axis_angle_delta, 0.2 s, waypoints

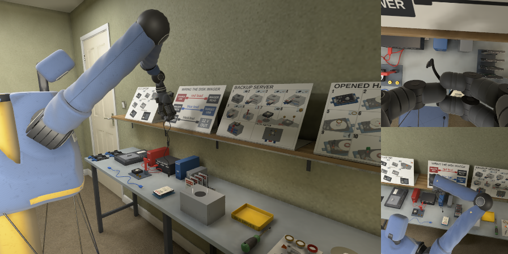R 666 -26 415, 20 6 -98, 24 -97 -1, 0, tips 0 -9 159, 15 4 161, -15 5 159. Base. Camera 142 -1267 621, 47 86 -18, 87 -48 -3

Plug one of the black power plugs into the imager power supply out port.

position: 0.0 0.0 0.0; gripper: 0.0; thumb: 0.0 0.7 -0.4; index: 0.0 -0.7 -0.4; middle: 0.0 -0.4 -0.2
base: 0.0 0.0 0.0
